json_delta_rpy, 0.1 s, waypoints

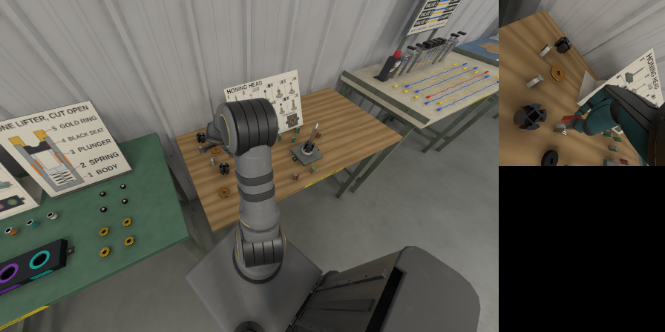R 442 -227 117, -21 -14 -97, 78 -62 -8, 1, tips 13 28 105, 13 46 106, 6 37 54. Base. Camera -8 105 731, 42 -43 -80, -72 -70 0

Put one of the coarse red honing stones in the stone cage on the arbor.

{"arm": {"position": {"x": -70.9, "y": -13.3, "z": 40.0}, "rotation": {"roll": 1.1, "pitch": 2.0, "yaw": -0.2}, "grip": 0.00, "thumb": {"thumb_x": 0.8, "thumb_y": 8.0, "thumb_z": -2.1}, "index": {"index_x": 2.0, "index_y": -7.8, "index_z": -3.1}, "middle": {"middle_x": 0.0, "middle_y": 1.0, "middle_z": -0.9}}}
